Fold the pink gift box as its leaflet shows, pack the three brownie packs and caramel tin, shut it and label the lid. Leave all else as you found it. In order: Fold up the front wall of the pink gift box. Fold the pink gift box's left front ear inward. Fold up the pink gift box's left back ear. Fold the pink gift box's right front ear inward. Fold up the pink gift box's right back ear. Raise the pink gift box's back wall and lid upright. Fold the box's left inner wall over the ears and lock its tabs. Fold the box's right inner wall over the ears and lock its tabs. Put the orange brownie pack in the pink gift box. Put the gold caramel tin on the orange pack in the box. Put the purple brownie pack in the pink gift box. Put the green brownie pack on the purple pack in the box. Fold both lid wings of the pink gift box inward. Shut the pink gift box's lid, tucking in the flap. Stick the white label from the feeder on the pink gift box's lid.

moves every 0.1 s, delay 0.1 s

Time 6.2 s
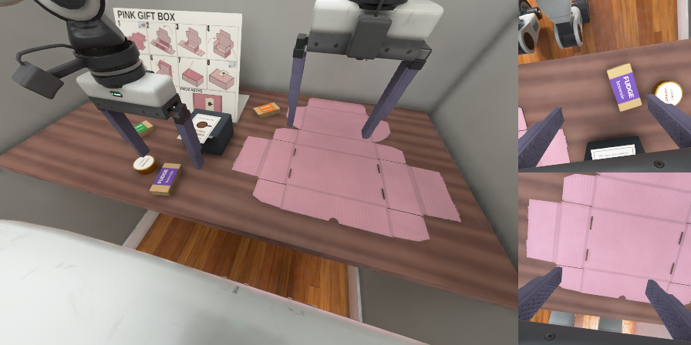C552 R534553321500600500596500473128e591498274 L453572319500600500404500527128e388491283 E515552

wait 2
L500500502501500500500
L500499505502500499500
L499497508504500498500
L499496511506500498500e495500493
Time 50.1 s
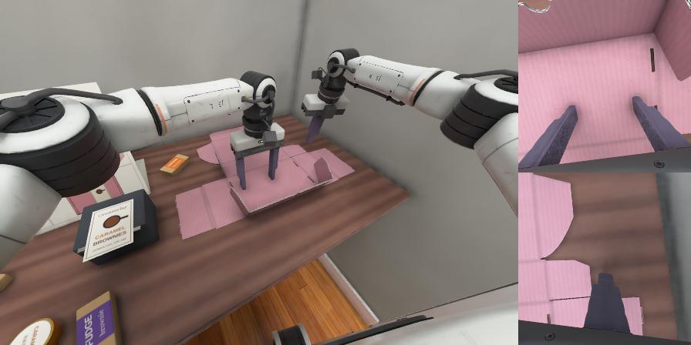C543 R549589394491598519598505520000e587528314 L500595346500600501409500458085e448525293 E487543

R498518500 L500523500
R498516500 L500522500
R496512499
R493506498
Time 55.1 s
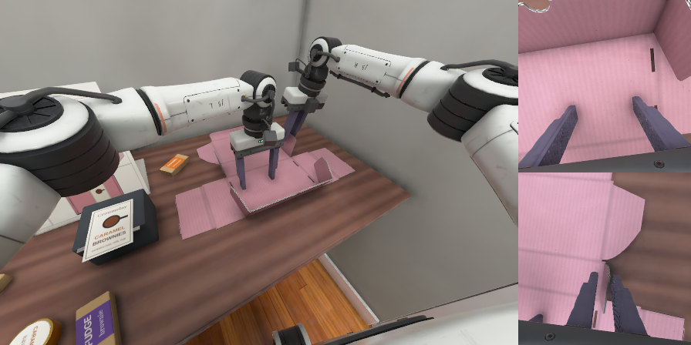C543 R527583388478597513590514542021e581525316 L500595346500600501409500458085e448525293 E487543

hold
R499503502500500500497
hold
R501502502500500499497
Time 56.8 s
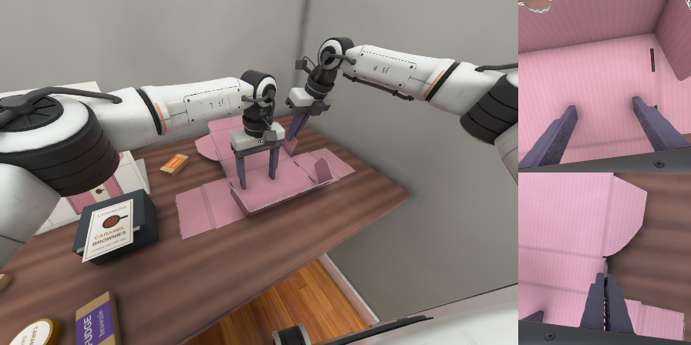C543 R529580383474593527590513542003e599525308 L500595346500600500409500458085e448525292 E487543

R513504478514502504500
R513508477512502503500
R512513478508502500500
R513518479502501497500
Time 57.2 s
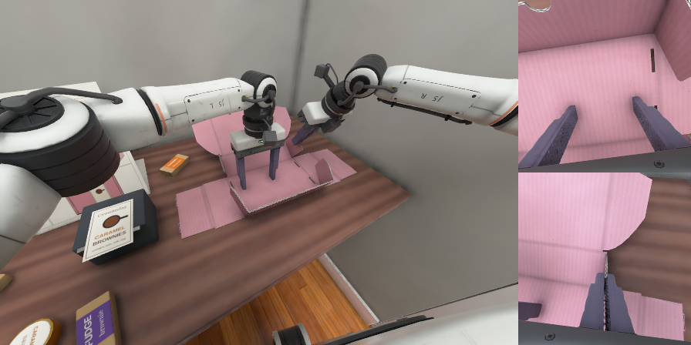C543 R533579374469581550590508543003e615528296 L501595346500600500409500459085e448525293 E487543

R513523480494501494500
R513527482489502492500
R512528486487502491500
R511529489487502491527
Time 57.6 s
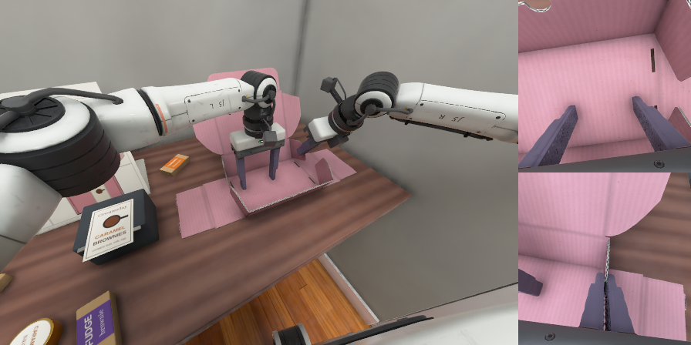C543 R536584366474585547590503544003e616529295 L501595346500600501409500459085e449525293 E487543

R509522494490502494500
hold
hold
hold
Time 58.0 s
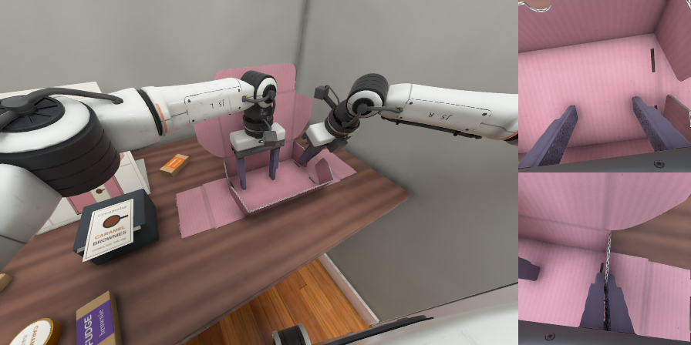C543 R538589364479590539590502543013e615529297 L501595346500600501409500459085e448525293 E487543

hold
R500499503498500499505
R500482505494501497500e489486508
R499466507489503495507e478477515
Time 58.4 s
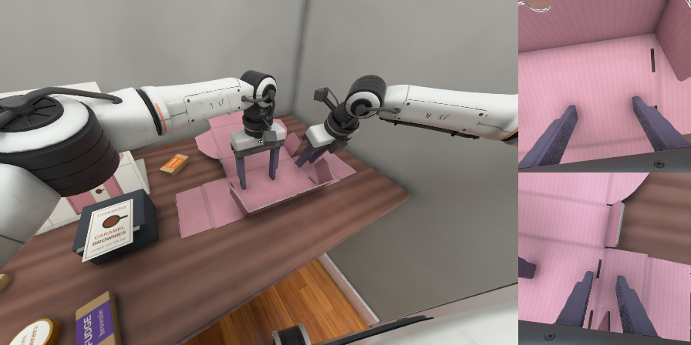C543 R539589364481591536591502542035e612526298 L500595346500600500409500459085e448525293 E487543

R497467507488507497500
R497477508489514499519
R496481512487526500500
R493482516485537500522
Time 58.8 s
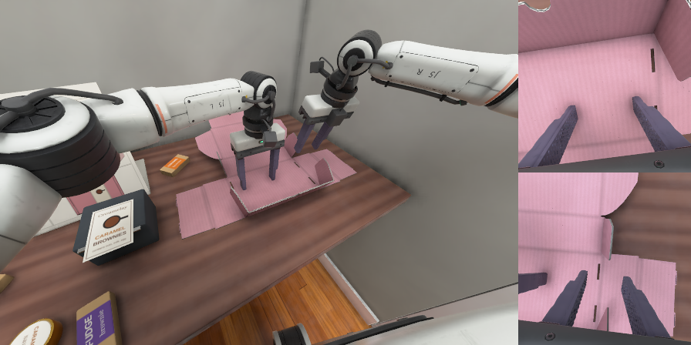C543 R538575366489597523596505526061e600519306 L500595346500600500409500459085e448525293 E487543

R492487518486543500500
R493494517488546501523
R493500517491547500500e462493511
R493502518492548499524
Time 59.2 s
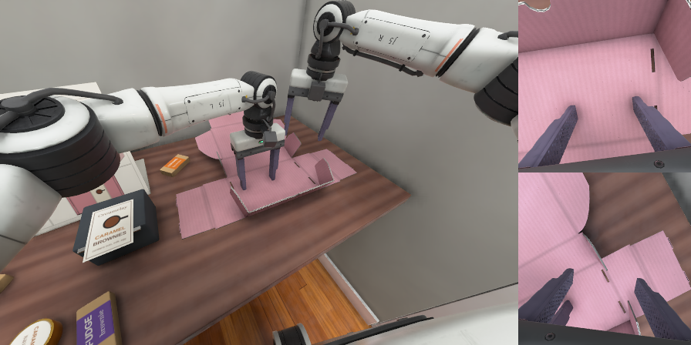C543 R534570373497600506592506461105e582515313 L500595346500600500409500459085e448525293 E487543

R493501518493548498500
R494503517494544497500
R496503512497527498500
R499503506500510499500
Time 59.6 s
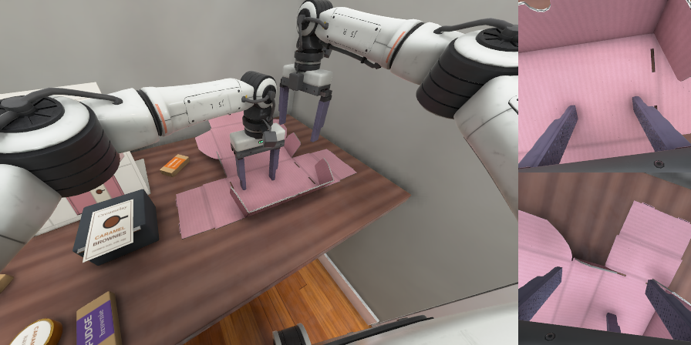C543 R531570379501600497549496413128e564516316 L501595346500600500409500459085e448525293 E487543

hold
hold
hold
hold
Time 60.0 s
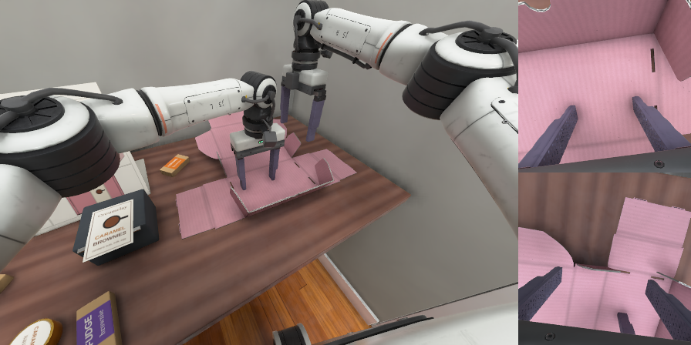C543 R531570379502600498545497411128e565515316 L500595346500600500409500459085e448525293 E487543

R501502503
hold
R500502503
hold
R500503503
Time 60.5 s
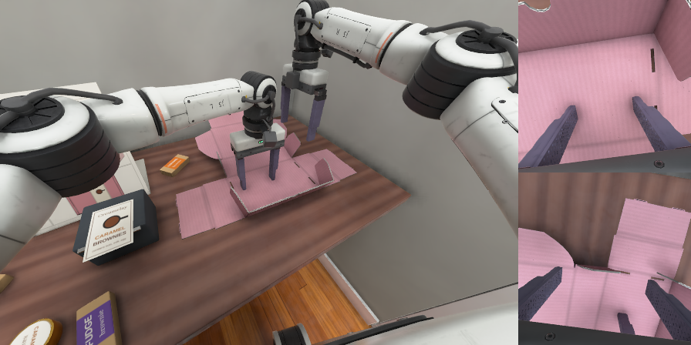C543 R532569379501600498545497411128e565515316 L500595346500600500409500459085e448525293 E487543

hold
R500509502498500500500
R501520501497501499500
R502529500496501498500
R503531499495501498500
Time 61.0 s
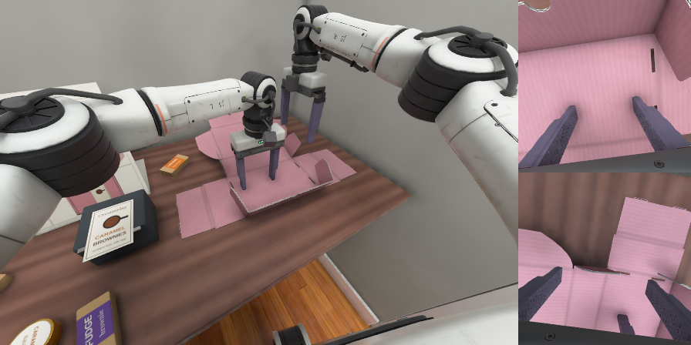C543 R532574379502600495545494411128e564519317 L501595346500600500409500459085e448525293 E487543

R505524495496501498500
R507515489
R508504485499500500500
R508492484497500499500
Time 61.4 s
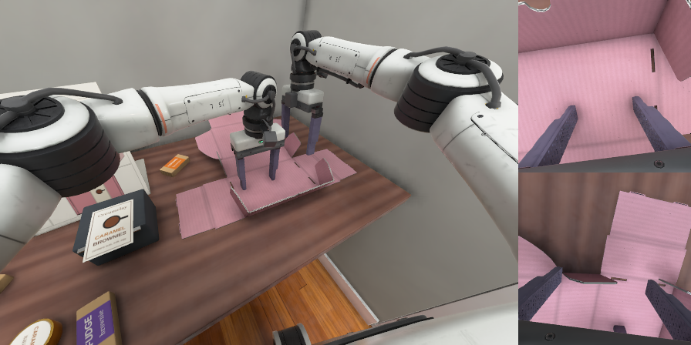C543 R534582375505600491543490410128e571521317 L500595346500600500409500459085e448525293 E487543

R509488481495500498500
R510490479
R512494477496500499500
R512497477495500499500
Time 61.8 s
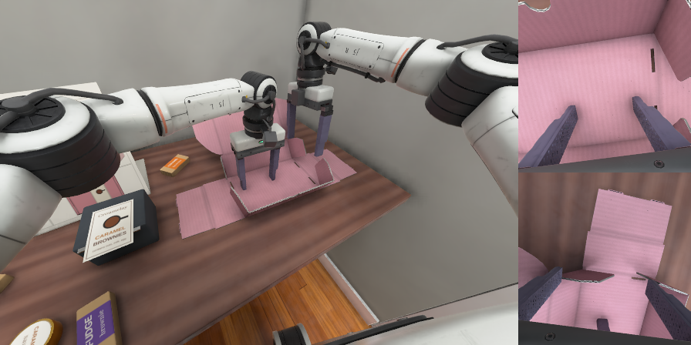C543 R538576366506599488543487411128e580517314 L501595346500600500409500459085e448525293 E487543

R511502478
R510506480e520497493
R509511484500500500500
R507515488505500502500
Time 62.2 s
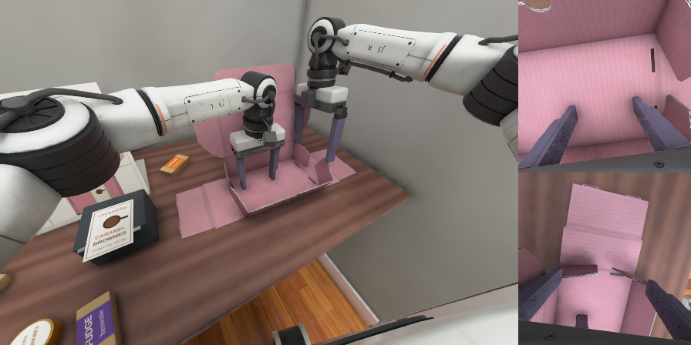C543 R542576357506599487543486411128e590516310 L501595346500600500409500459085e448525293 E487543

R504515495505500503476
R501513502
R497512508499500500461
R496514509500500500500
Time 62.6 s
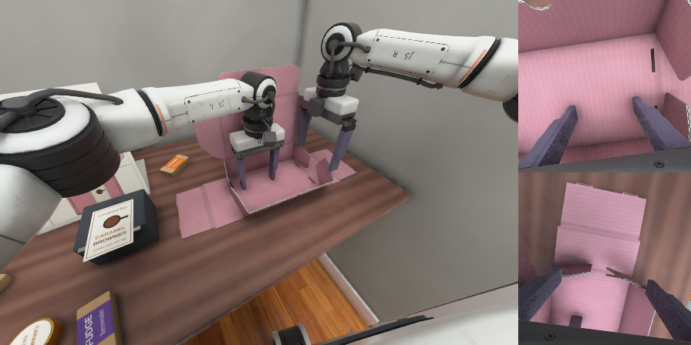C543 R543577356502600496543495410128e596517308 L500595346500600501409500459085e449526293 E487543

R496516507500500500463
R495514505
R494512500
R489512498
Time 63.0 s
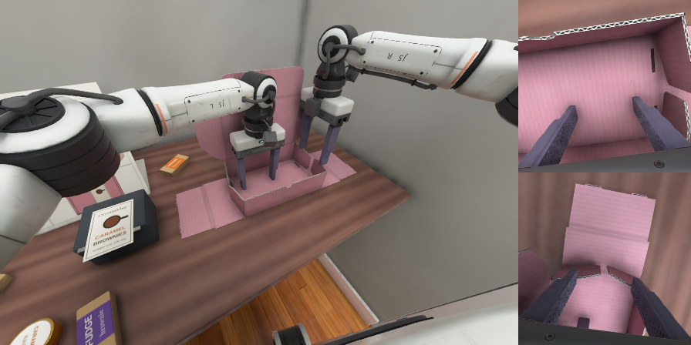C543 R541579358501600498543498410082e594517309 L500595346500600501409500459085e448526293 E487543

R486513496
R486513496498499500500
R489513498 L499509501
R494513499497499500497 L499487500
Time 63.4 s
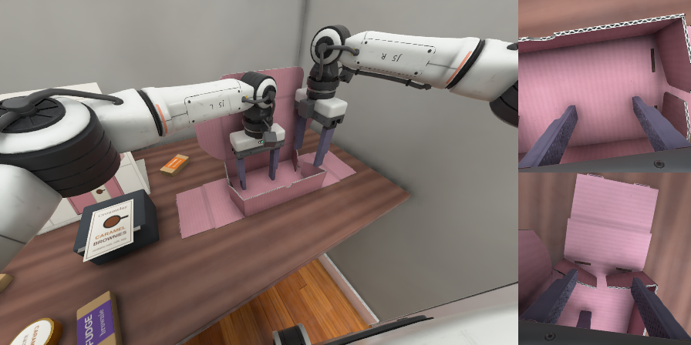C543 R536579357501600499543499410083e593517309 L500595346500600501409500459085e448525293 E487543

L496465496500499500474
R498512498497499499500 L492450490500500500500
L483455483500501500460
L473464478500501500460e461472490
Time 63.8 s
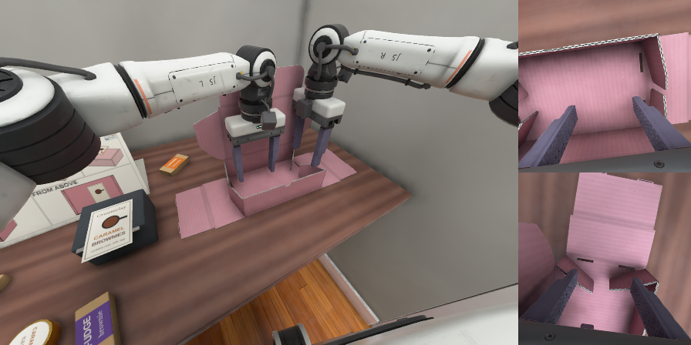C543 R536579356501600500543499410080e593516309 L498580342500600500409500459085e442515290 E487543

L463477476499501500460e454478488
L455491477499500500460
L451504479499500499463
L452512479499502499500
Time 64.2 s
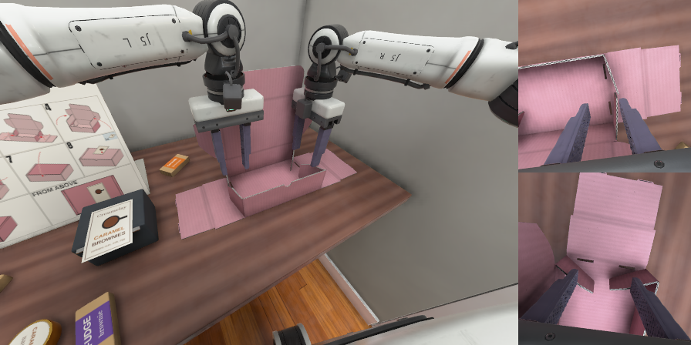C543 R536579356501600500543499410080e593516309 L481571332500600501408501460045e419509284 E487543

L454520480500503498482
L458527481500504497500
L460532482501505496530
L462534482501506496500e457519473
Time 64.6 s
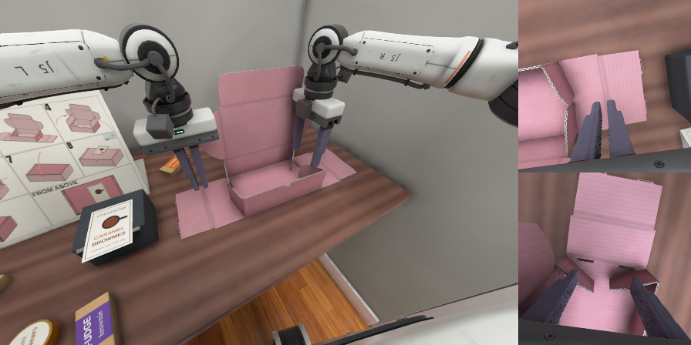C543 R536579356501600500543499410080e593516309 L462580323504600502407505465010e397515275 E487543

L470527486501505497500e469513477
L486513494
L497504499
hold
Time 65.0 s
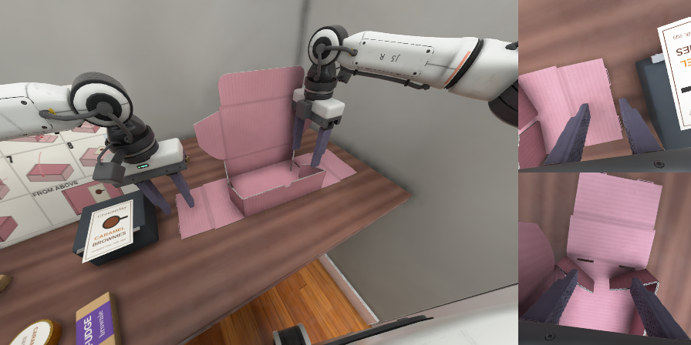C543 R536579356501600500543499410080e593516309 L452589319508600504405509470045e388519268 E487543

hold
hold
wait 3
L500500501
hold
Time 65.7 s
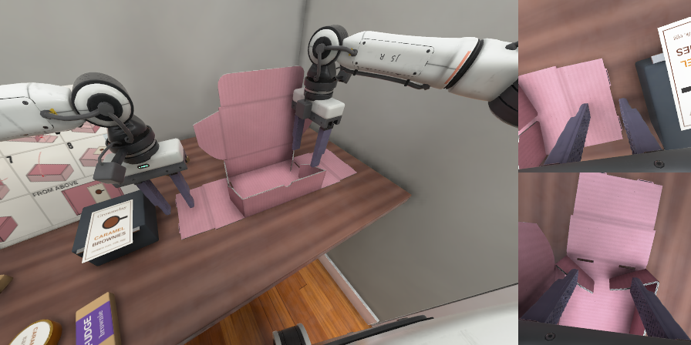C543 R536579356501600500543499410080e593516309 L452589319508600504405509470045e389519269 E487543

hold
hold
L501508501
L502514501
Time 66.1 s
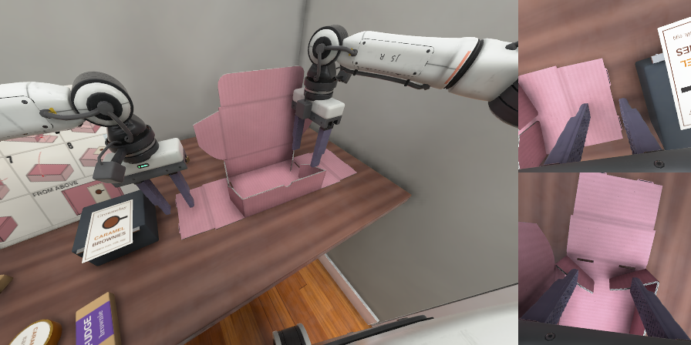C543 R536579356501600500543499410080e593516309 L452590319508600504405509470045e389519269 E487543

L502517501
L502515501
L504510502
L506504503
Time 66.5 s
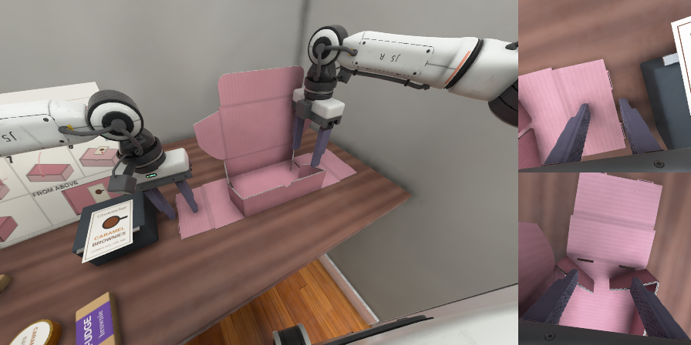C543 R536579356501600500543499410080e593516309 L453595319507600504405508470046e389522270 E487543

L508503504
L509503504
L507500504503500500500
L506497503506500500500
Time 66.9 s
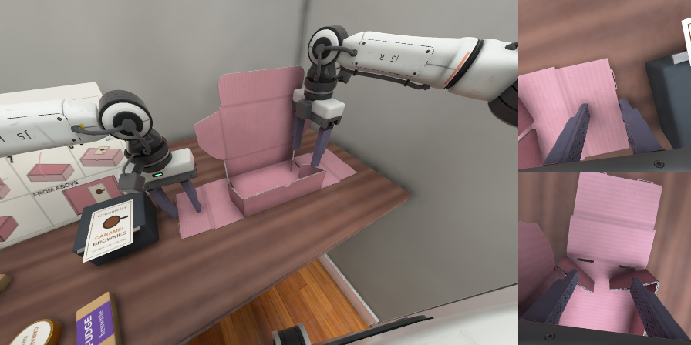C543 R536579356501600500543499410080e593516309 L454595320505600504405506469047e392521272 E487543

L507494504509500501500
L507492504511500502500
L507491504511500503500
L508490505511499502500
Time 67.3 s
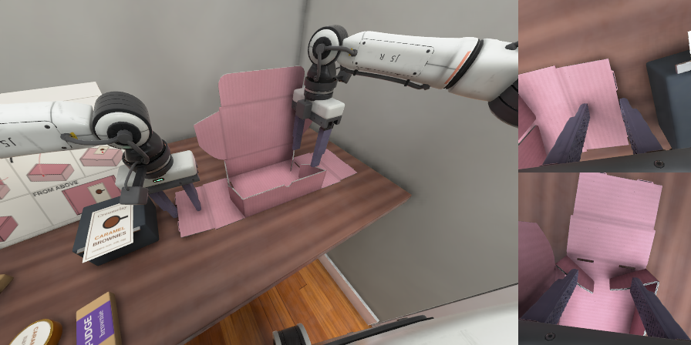C543 R536579356501600500543499410080e593516309 L455593320499598518405505468047e391518271 E487543

L510487507511494500500
L513483509510489498500
L516482510504490497500
L519483510499495495488
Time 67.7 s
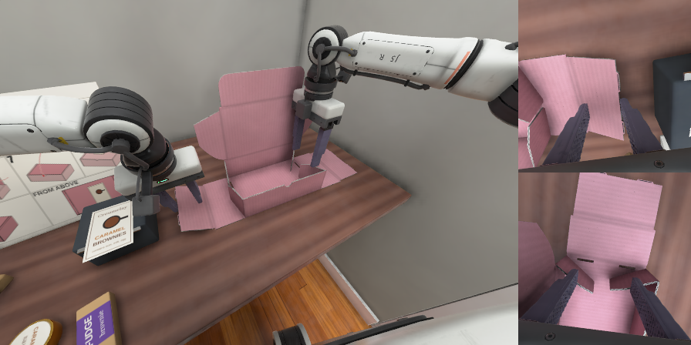C543 R536579356501600500543499410080e593517309 L457586322493596528410506457047e394513272 E487543

L521489510494500493500
L520495510490504493473
L515500507488505493500
L510503505488504494462e508506508
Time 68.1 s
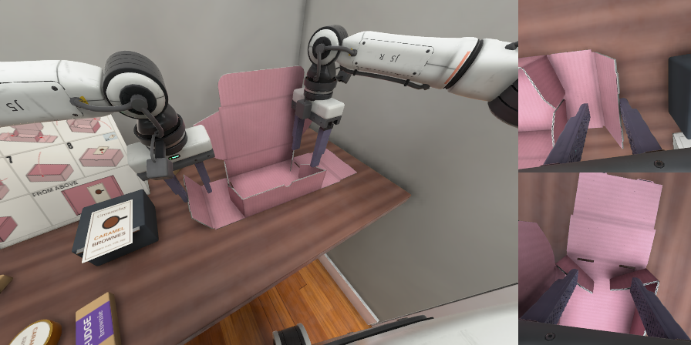C543 R535579356501600500543499410080e593516309 L464582324502599514409508458025e399514276 E487543

L503504502489502497500
L499503500491501501500
hold
hold
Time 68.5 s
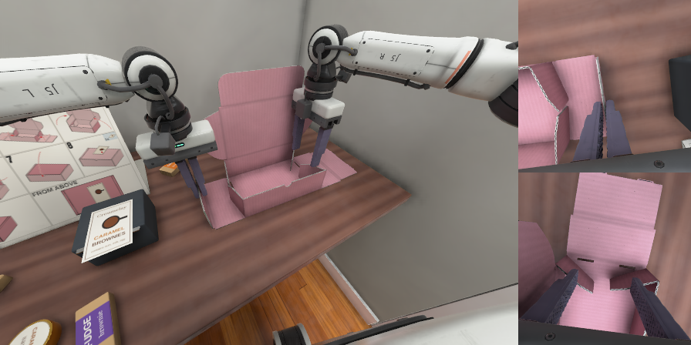C543 R535579356501600500543499410080e593516309 L465583324503600502409503460006e403515279 E487543

L499501501500500500500
L500501501500500500494
hold
hold
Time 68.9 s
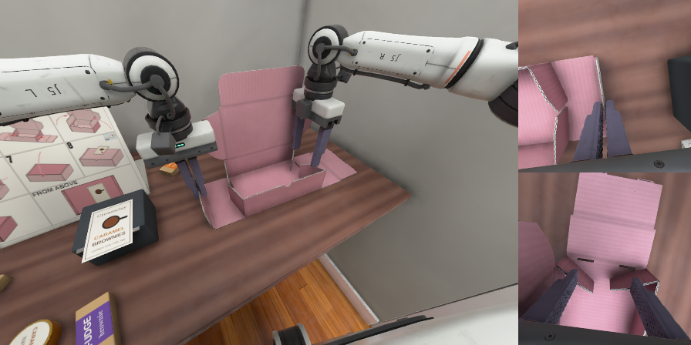C543 R536579356501600500543499410080e593516309 L464583324503600502409503460006e403515279 E487543

hold
hold
hold
hold
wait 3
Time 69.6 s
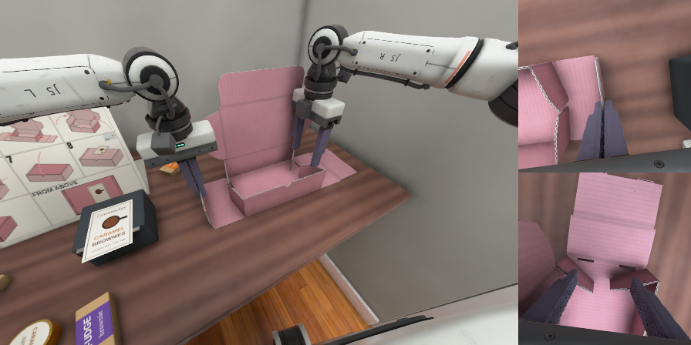C543 R536579356501600500543499410080e593516309 L465583325504600502409504460002e402515278 E487543

L498501500
hold
L499501500499500501500
hold
hold
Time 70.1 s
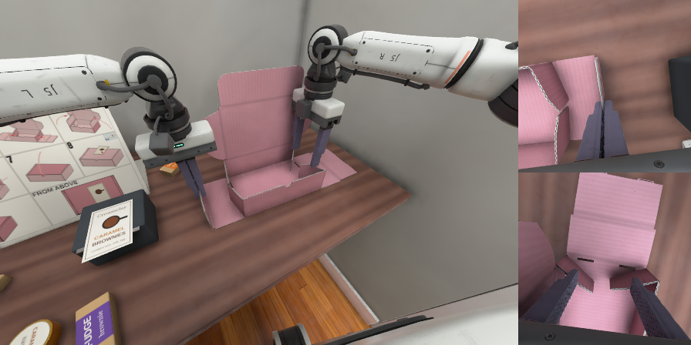C543 R535579356501600500543499410080e593516309 L465583324504600502409504460002e402515278 E487543

L501492501499500501500
L503482502498500502500
L508473505498500503500
L515468508
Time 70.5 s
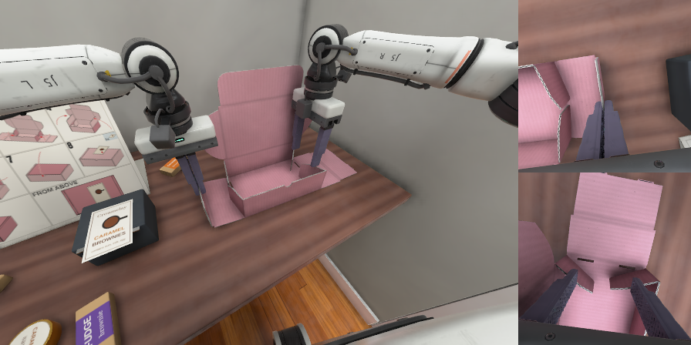C543 R536578356501600500543499410082e593516309 L465578325501600501409501459002e406512280 E487543

L526468512499500501500
L534472516500500500500
L536481517500500501500
L534489516500500501513
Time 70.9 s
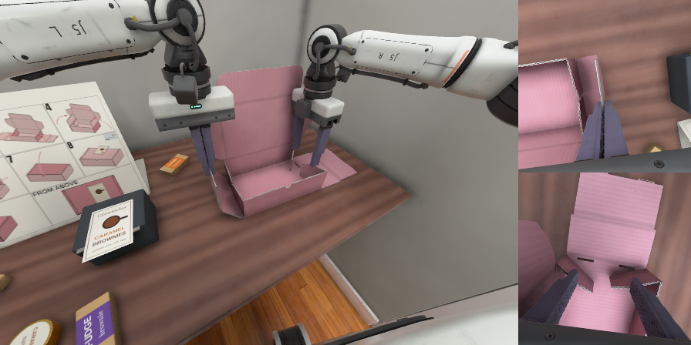C543 R535579356501600499543498410079e592516309 L476565329497600498409497460002e423507284 E487543

L522496511
L509499505
hold
L498499501502500499497
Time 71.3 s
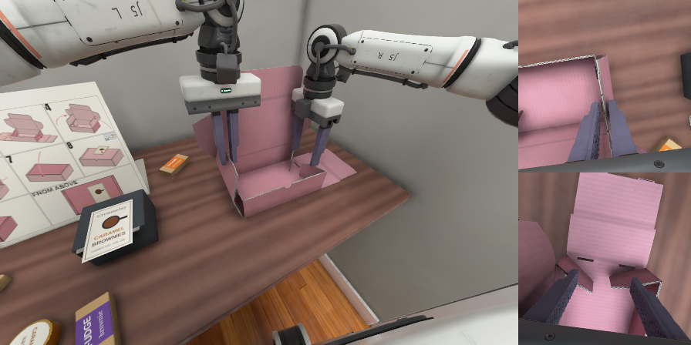C543 R535579356501600499543498410079e592516309 L483563332496600498409495460015e430507286 E487543

L484488497505500497500
L467478492510500496500e451484477
L452483490514500497500
L444498490516499499507
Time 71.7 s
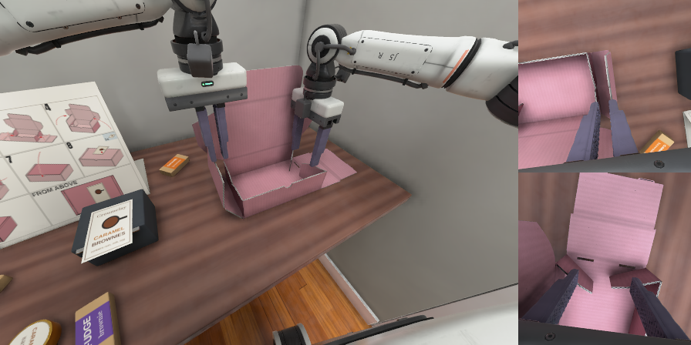C543 R535578356501600498543498410079e592516309 L474557330500600510409504460012e411502277 E487543

L441516492517498499500
L446530495518498497524
L467540504519498492500
L491542512519497489534
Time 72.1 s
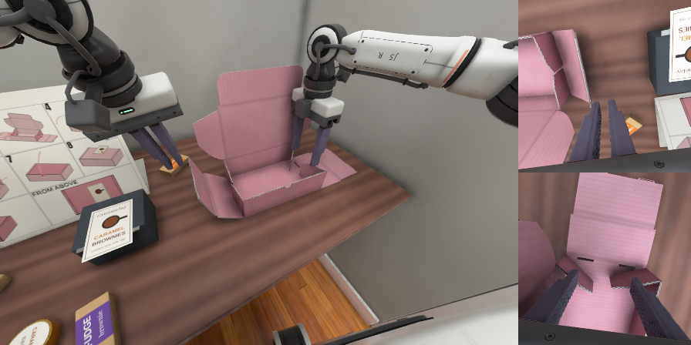C543 R535578356501600498543498410079e592516309 L450565328504593537410519460018e384512260 E487543

L514533518519496486500
L529522521519496484500e493523499
L538516521516496485500
L541513520513496486500
